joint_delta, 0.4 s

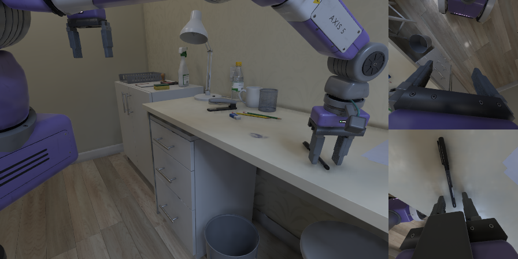R joints 63 55 -4 50 4 53 -71, 317 -701 21, 16 1 -99, 6 -100 0, 42. L joints -41 38 -9 90 -12 64 40, 426 -57 265, 0 0 -100, 0 100 0, 94. Torso joints 200. Camera -186 -485 257, 93 18 -33, 19 -98 -2

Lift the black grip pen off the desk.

R502505502501502490497458
